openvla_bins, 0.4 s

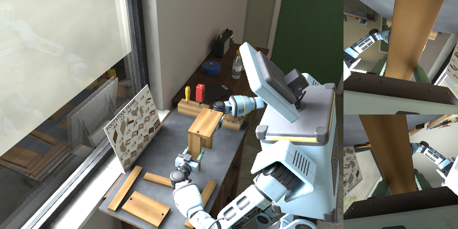R 188 85 1644, -44 57 -70, 90 25 -36, 64. L 120 182 1541, 44 -57 69, -90 -26 36, 64. Base. Camera 2078, -4 -78 -62

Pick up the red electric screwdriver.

128 129 129 129 128 128 196 128 129 129 128 128 128 125 128 128 128
